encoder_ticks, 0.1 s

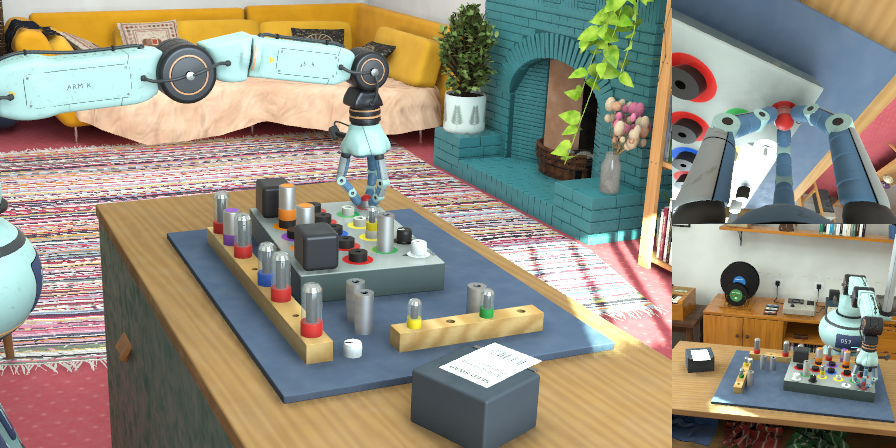R joints -1 73 20 -1 79 12, 719 10 81, 4 -1 -100, 98 -19 4, 19, tips 0 -17 146, 15 8 146, -15 9 146. Torso joints 311. Base. Camera -61 -1744 646, 36 88 -31, 93 -37 1
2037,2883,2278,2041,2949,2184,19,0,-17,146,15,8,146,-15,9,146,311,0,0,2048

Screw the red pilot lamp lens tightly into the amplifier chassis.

2036,2866,2311,2039,2929,2486,4,0,-8,142,4,2,140,-6,3,141,311,0,0,2048
